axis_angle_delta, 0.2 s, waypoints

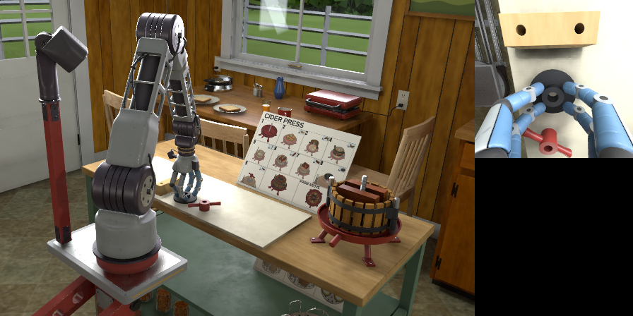R 705 198 33, 1 1 -100, 100 0 1, 29, tips 18 -23 147, 18 22 146, -18 22 146, -18 -22 146. Base. Camera -370 -894 759, 73 59 -36, 64 -77 4

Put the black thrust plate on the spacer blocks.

position: -0.1 0.0 0.0; gripper: 2.2; thumb: 0.0 0.4 0.0; index: 0.0 -0.3 0.0; middle: 0.0 -0.3 0.0; ring: 0.0 0.3 0.0
base: 0.0 -0.1 0.0
